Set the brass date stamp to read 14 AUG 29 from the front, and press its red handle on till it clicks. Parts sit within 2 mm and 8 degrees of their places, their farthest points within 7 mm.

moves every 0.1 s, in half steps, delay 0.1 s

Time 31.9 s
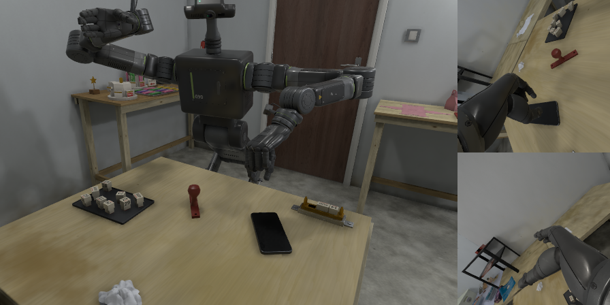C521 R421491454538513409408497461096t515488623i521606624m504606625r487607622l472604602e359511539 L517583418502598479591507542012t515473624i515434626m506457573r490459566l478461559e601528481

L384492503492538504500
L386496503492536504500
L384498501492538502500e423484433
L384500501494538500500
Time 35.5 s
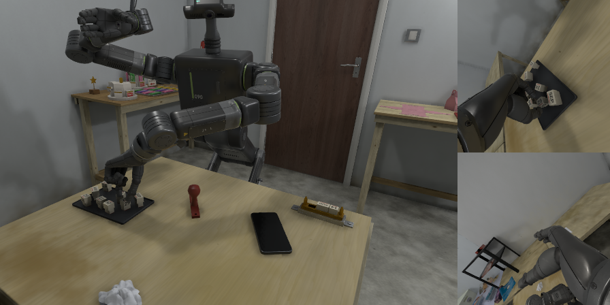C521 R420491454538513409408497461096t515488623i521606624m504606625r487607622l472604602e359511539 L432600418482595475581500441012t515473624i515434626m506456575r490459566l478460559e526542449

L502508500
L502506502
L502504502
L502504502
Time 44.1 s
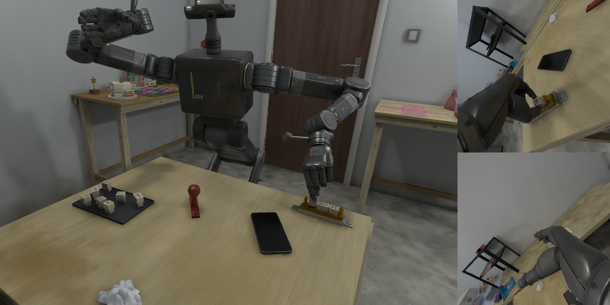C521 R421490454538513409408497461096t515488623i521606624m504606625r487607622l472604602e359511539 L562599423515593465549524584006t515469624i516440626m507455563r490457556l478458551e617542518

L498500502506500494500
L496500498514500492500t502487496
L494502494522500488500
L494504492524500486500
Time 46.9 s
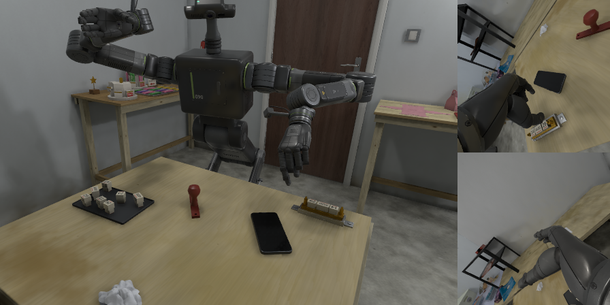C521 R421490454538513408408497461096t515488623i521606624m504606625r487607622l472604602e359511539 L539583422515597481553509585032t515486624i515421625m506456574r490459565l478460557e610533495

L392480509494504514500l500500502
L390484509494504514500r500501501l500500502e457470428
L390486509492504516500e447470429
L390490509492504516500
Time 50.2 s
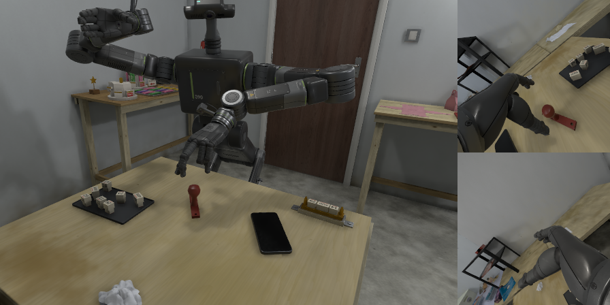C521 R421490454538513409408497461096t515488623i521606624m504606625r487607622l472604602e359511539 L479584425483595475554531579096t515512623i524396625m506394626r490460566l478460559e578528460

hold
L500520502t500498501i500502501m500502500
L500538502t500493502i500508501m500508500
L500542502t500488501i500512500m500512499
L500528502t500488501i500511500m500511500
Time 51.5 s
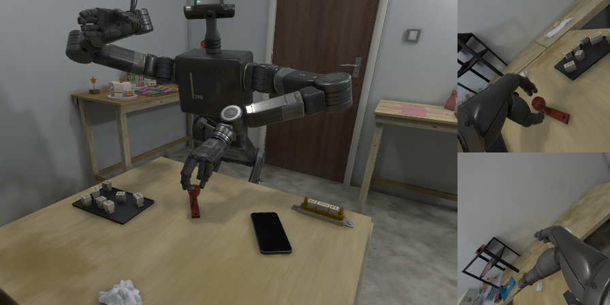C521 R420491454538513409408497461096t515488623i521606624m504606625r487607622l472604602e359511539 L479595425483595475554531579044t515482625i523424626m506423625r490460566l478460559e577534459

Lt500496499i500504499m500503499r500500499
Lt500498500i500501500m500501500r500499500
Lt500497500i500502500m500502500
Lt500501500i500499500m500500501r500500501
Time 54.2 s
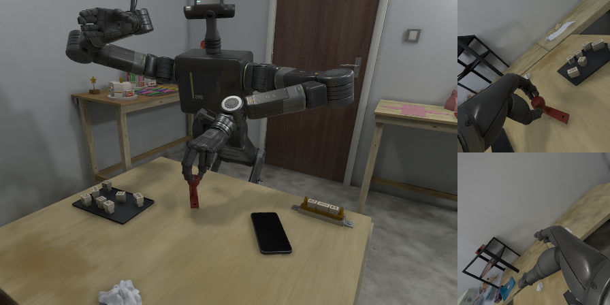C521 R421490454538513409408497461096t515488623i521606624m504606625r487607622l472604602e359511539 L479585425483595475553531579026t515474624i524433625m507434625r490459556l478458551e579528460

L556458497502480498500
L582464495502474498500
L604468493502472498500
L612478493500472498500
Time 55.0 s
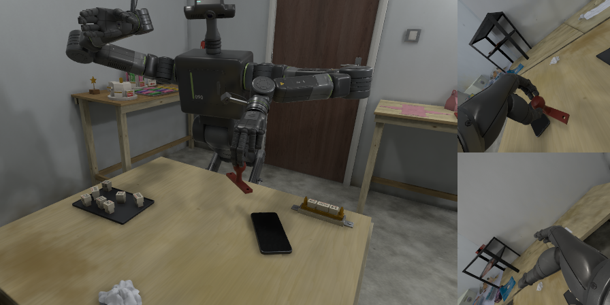C521 R421490454538513409408497461096t515488623i521606624m504606625r487607622l472604602e359511539 L515574423493596472524529593026t515474624i524433625m507434625r490457556l478458551e603530483

L614500493500472498500
L614502493500472498500
L612504493498472500500
L612506493498472500500
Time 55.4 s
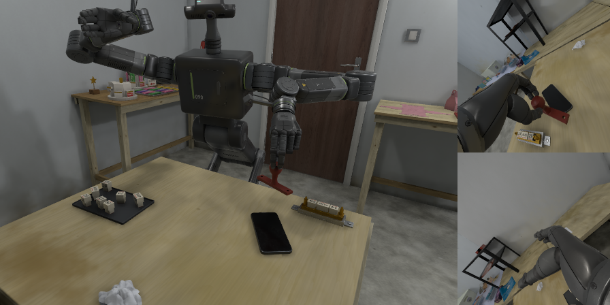C521 R421490454538513409408497461096t515488623i521606624m504606625r487607622l472604602e359511539 L539575421499596471506529595026t515474624i524433625m507434625r490457556l478458551e611534498

L604510495500472500500e523520562
L594514495500472500500
L576516495498474500500
L558516497498476500500
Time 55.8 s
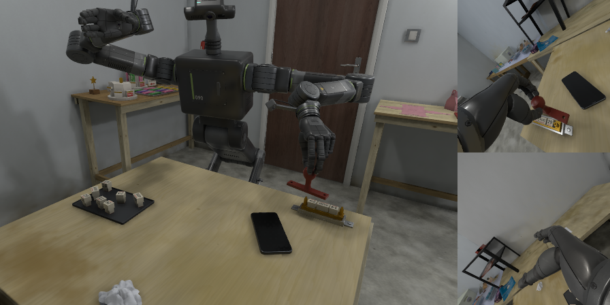C521 R421491454538513409408497461096t515488623i521606624m504606625r487607622l472604602e359511538 L559578419504596471487530595026t515474624i524433625m507434625r490457556l478458551e615537509

L538516500498482500500
L520516500498486498500
L506510500
hold
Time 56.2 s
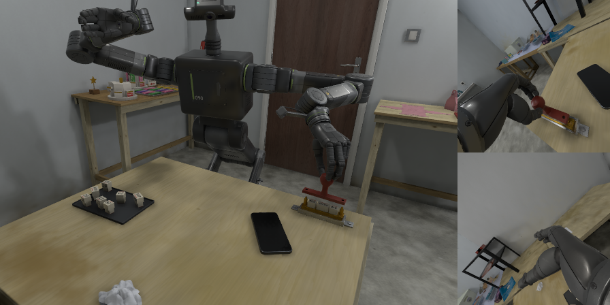C521 R421490454538513409408497461096t515488623i521606624m504606625r487607622l472604602e359511538 L567581419508595470476531592026t515474624i524433625m507434625r490457556l478458551e615537510

L500496502
hold
hold
hold
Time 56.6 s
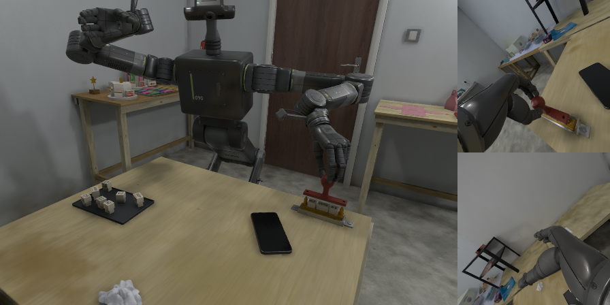C521 R421490454538513409408497461096t515488623i521606624m504606625r487607622l472604602e359511538 L567582419508595470476531592026t515474624i524433625m507434625r490457556l478458551e615537510

hold
L496496502
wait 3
L498500502502500502500
L500504502504498502500
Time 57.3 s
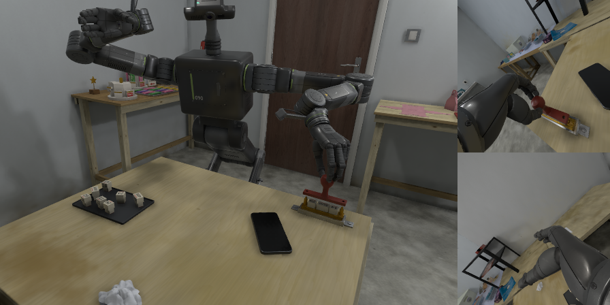C521 R421490454538513409408497461096t515488623i521606624m504606625r487607622l472604602e359511538 L566582419508595470476531592026t515474624i524433625m507434625r490457556l478458551e615537509

L502506502504496502500
L502508502502498502500
L500508502t503484495i498509497
L500506502
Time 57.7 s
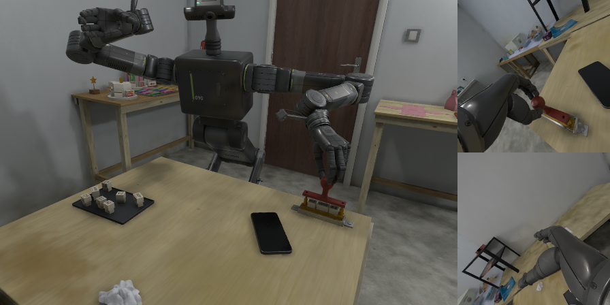C521 R421490454538513409408497461096t515488623i521606624m504606625r487607622l472604602e359511538 L567584419507596472474528592026t515474624i524433625m507434625r490457556l478458551e615536509

L500506502
L498506502
L498506502
hold
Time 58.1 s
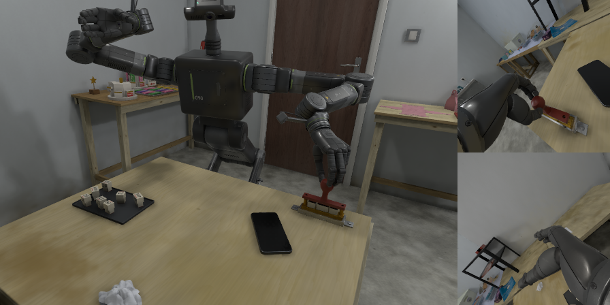C521 R421490454538513409408497461096t515488623i521606624m504606625r487607622l472604602e359511538 L567585419507596472474528592026t516475624i524433625m507434625r490457556l478458551e615536509

hold
L498502502
L498508502t503474492i498513497m499511496
L498512504t504467488i498517495m499515494
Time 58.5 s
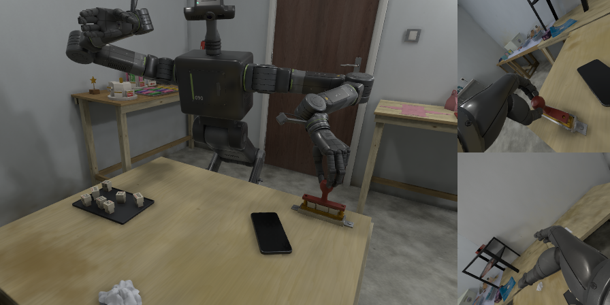C521 R421490454538513409408497461096t515488623i521606624m504606625r487607622l472604602e359511538 L567586419507596472474529592026t516475624i524433625m507434625r490457556l478458551e615536509

L500516504t504466487
L500520504i498519494m500517493
L500524504
hold
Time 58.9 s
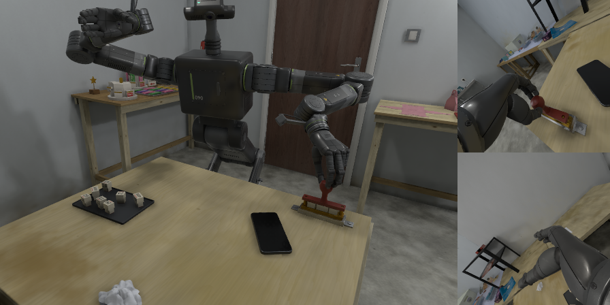C521 R421490455538512408408497461096t515488623i521606624m504606625r487607622l472604602e359511538 L567586419507595471474530592025t516473624i525433625m507433625r490457556l478458551e615536509

hold
L500522502
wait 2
L500510502
L500502500t502475491i497514496m499514495
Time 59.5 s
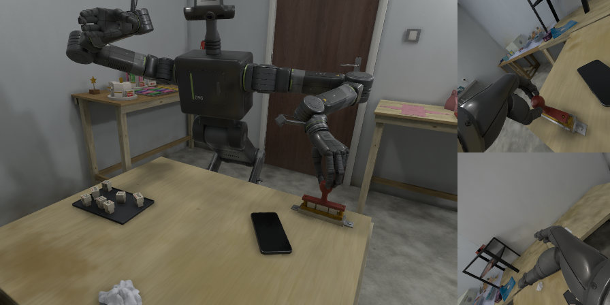C521 R421490455538512408408497461096t515488623i521606624m504606625r487607622l472604602e359511538 L567586419507595470474530592025t516473624i525433625m507433625r490457556l478458551e615536509

L500498500t500491498i499505499m499505499
L500496500504500500500t500501500i500499500m500499500
Lt500501500m500498500
L500494500t500501500i500498500m501497500
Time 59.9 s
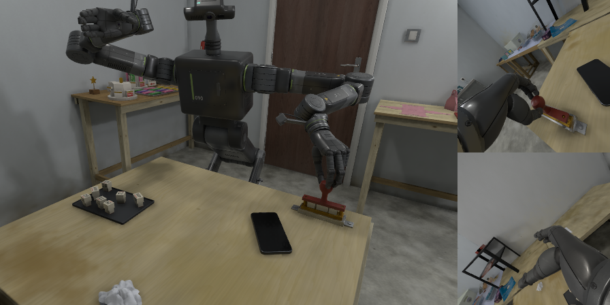C521 R421490454538513408408497461096t515488623i521606624m504606625r487607622l472604602e359511538 L567586419507596473474528592029t516476624i525431626m507432625r490457556l478458551e615536509

L500478502t500501500i500498500m500497500
L498460506t500505500i500494500m500495500r500501501l500501501
L494438514t499510500i499490500m500490500r500501502l500500503
L492422524t499512500i499489500m500489500r500502506l500501504
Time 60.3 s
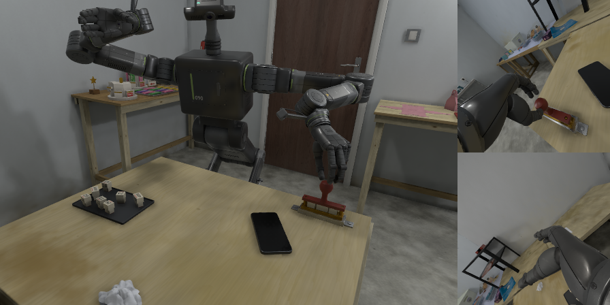C521 R421490454538513409408497461096t515488623i521606624m504606625r487607622l472604602e359511538 L567579420507596473474528592039t516480624i525425626m507426625r490458557l478459552e615536510

L490416534r500501504l501503504
L488422540r501503504l501502505
L488438540r500502503e504510510
L490452536r500501503
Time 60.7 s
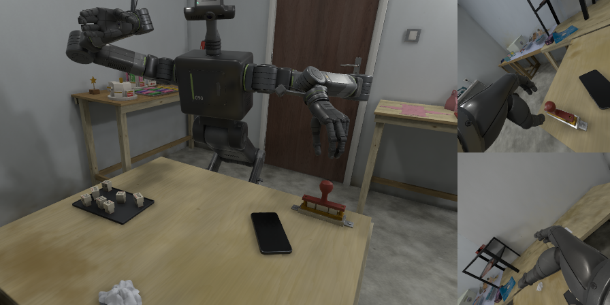C521 R421490454538513409408497461096t515488623i521606624m504606625r487607622l472604602e359511538 L565564427507596473474528592055t515489624i524418626m507418625r490461562l478461558e616537513

L490466526l500500502
L492476518r500500502
L496488510r500499502
L498494506
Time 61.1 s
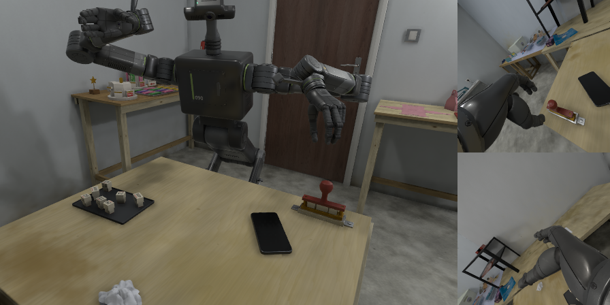C521 R421490454538513409408497461096t515488623i521606624m504606625r487607622l472604602e359511538 L564559431507596473474528592056t515489624i524418626m507418625r490461565l478461560e616538513

hold
hold
hold
hold
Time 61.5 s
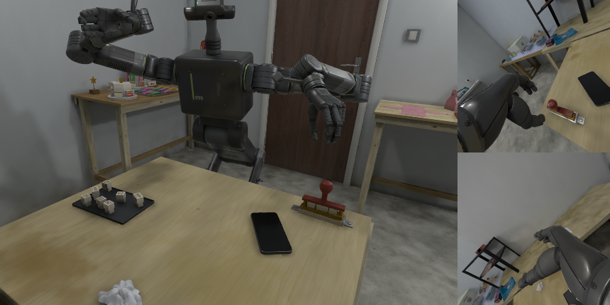C521 R421490454538513409408497461096t515488623i521606624m504606625r487607622l472604602e359511538 L564559431507596473474528592056t515489624i524418626m507418625r490460566l478461560e616538513

hold
hold
hold
hold
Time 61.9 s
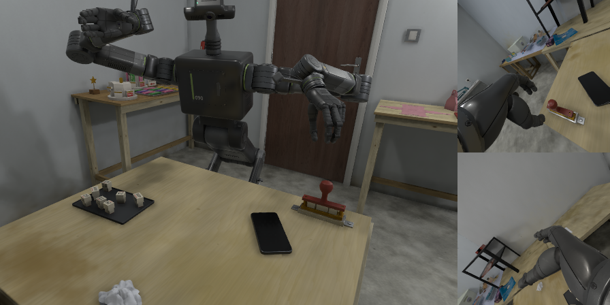C521 R421490454538513409408497461096t515488623i521606624m504606625r487607622l472604602e359511538 L564559431507596473474528592056t515489624i524418626m507418625r490460566l478461560e616538513

done
